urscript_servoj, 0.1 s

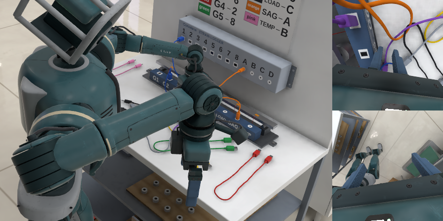R joints 7 123 20 109 -49 102 -153, 311 -366 412, 0 0 -100, 0 -100 0, 110. L joints 33 69 -38 83 -104 82 -62, 438 488 37, 5 -5 -100, -92 -38 -2, 24. Torso joints 486. Base. Camera 171 -1109 1090, 9 82 -56, 100 -5 8
servoj([0.1294, 2.1416, 0.3466, 1.9060, -0.8593, 1.7782, -2.6647]) # right
rq_move(0) # right
servoj([0.5813, 1.2039, -0.6710, 1.4538, -1.8183, 1.4303, -1.0745]) # left
rq_move(200) # left
set_torso([0.486])
set_base([0.000, 0.000, 0.0000])

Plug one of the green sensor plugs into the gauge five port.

servoj([0.1246, 2.1453, 0.3490, 1.9047, -0.8578, 1.7758, -2.6646]) # right
servoj([0.5660, 1.1872, -0.6811, 1.4299, -1.8294, 1.3988, -1.0895]) # left
